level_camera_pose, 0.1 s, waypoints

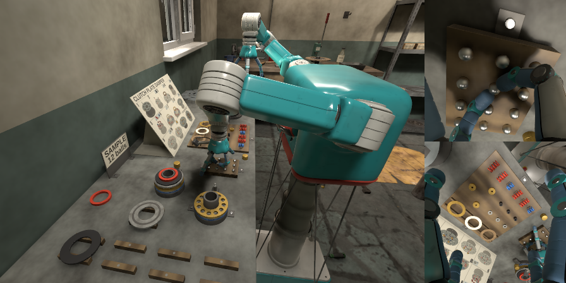R 163 214 992, 0 100 0, -12 0 -99, 126, tips 0 -72 123, 71 0 123, 0 71 123, -71 0 123. L 27 499 661, 0 100 0, -74 0 67, 9, tips 0 11 111, 96 0 109, 0 -11 111, -96 0 108. Camera 1366, 0 51 86, 100 -1 0
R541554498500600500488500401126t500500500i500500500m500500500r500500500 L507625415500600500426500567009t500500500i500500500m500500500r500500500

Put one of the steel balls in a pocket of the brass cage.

Ri501500500m500501500r499500500 L507625415500600499426501567000t500497497i496500504m500505496r504500503
